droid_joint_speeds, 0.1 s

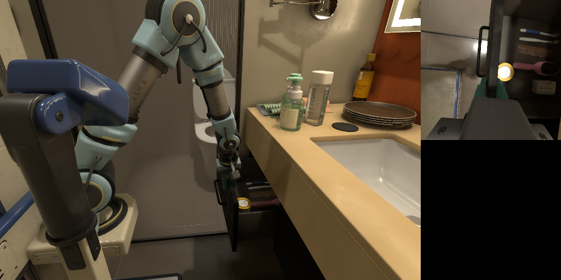R joints 74 30 12 130 26 11 -89, 398 -506 604, 25 -9 -96, 0 -100 9, 19. Torso joints 406. Camera -284 -369 1117, 90 -9 -42, -11 -99 -1

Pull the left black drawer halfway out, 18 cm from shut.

[0.02, -0.09, 0.16, 0.26, 0.05, -0.19, 0.06, 0.87, 0.000]
